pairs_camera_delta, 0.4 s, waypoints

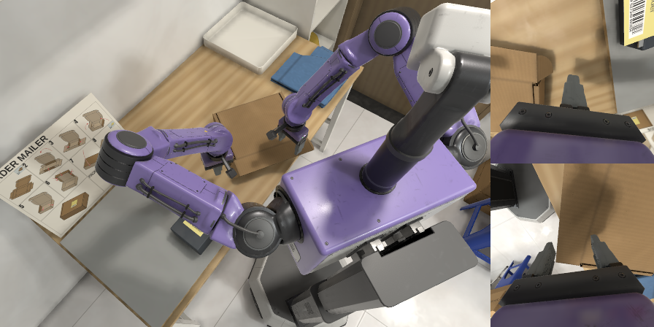R 161 -71 1145, 3 45 89, -67 -66 36, 69. L -97 24 1102, -7 46 88, -93 30 -23, 0. Base. Camera 1867, -1 -46 -89

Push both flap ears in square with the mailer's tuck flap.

R: position x=+72 y=-26 z=+13 rotation rx=-1.0 ry=-16.4 rz=-37.1 grip=-35 | L: position x=+25 y=-9 z=+5 rotation rx=+0.1 ry=+0.2 rz=-0.1 grip=+1 | base forward=+0 left=+0 turn_left=+0.0
